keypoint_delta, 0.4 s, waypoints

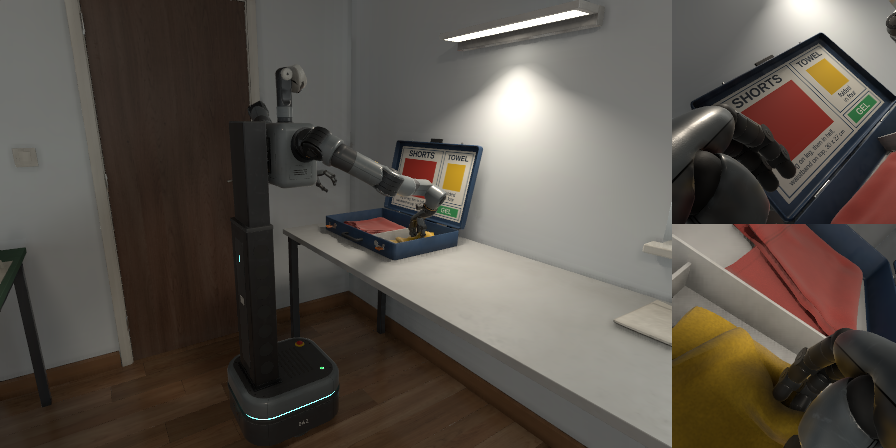R 377 512 1715, 3 100 -8, -40 8 91, 43, tips 17 17 123, 26 77 124, 6 77 125, -15 76 121. L -33 345 2094, 64 76 -8, -76 65 9, 40, tips 16 -18 124, 26 -75 125, 6 -75 125, -15 -76 121. Base. Camera 561, 0 26 97, 100 0 0

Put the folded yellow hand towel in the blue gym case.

R499500504496501508501500494t500502500i500496500m500497500r500495500 L500500500t500499500i500500500m500500500r500501500 B500500500
